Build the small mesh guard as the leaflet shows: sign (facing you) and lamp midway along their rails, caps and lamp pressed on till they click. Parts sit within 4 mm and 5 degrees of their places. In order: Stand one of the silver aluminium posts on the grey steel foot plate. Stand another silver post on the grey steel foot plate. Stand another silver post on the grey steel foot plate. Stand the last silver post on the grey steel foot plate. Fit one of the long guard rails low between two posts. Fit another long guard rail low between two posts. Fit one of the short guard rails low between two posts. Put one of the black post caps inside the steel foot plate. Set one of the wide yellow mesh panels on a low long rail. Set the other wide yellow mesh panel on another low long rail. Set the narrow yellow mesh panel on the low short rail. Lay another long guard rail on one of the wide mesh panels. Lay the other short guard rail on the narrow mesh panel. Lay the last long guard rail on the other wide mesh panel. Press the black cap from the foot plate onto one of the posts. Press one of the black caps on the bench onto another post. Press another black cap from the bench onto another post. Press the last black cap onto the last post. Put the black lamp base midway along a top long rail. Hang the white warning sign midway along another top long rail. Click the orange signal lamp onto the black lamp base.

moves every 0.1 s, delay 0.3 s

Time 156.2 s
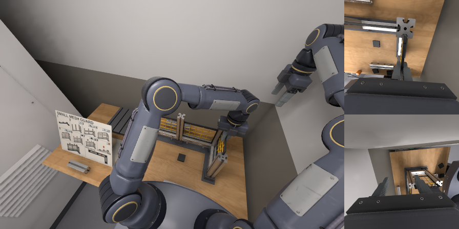C548 R614590350500600500469500405070e591550277 L565636327497600491595500469005e494554315

L498517499
L498511499
L499505499
hold
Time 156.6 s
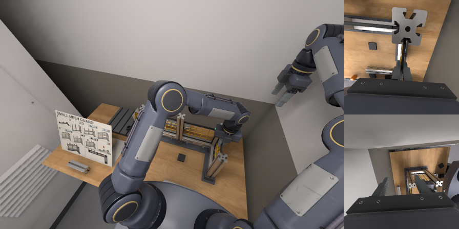C548 R614590350500600500469500405070e591550277 L565651327497600491595500469005e497559318

hold
hold
L499502500500500500524
hold
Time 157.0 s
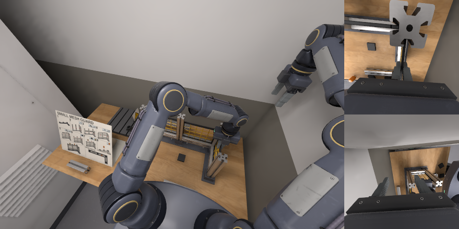C548 R614590351500600500469500405070e591550277 L565654327497600491595500469005e498560319

hold
hold
hold
hold
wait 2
